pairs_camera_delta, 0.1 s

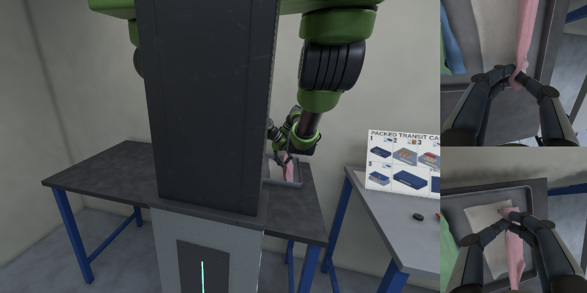R 413 13 1227, 27 83 49, 92 -7 -38, 0, tips 0 -16 144, 12 0 145, -12 -3 145. L 331 87 1066, 24 86 46, 93 -7 -36, 0, tips 0 9 146, 12 -5 147, -12 -5 147. Base. Camera 577, 1 -93 -38

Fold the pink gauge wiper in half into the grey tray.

R: position x=-18 y=+1 z=+8 rotation rx=+0.1 ry=-0.1 rz=+0.1 thumb thumb_x=+0 thumb_y=+2 thumb_z=+0 index index_x=+0 index_y=+0 index_z=+0 middle middle_x=+0 middle_y=-3 middle_z=-1 | L: position x=-10 y=+3 z=+5 rotation rx=+0.1 ry=-0.1 rz=+0.4 thumb thumb_x=+0 thumb_y=-9 thumb_z=-3 index index_x=+0 index_y=+7 index_z=-3 middle middle_x=+0 middle_y=+7 middle_z=-3 | base forward=+0 left=+0 turn_left=+0.0
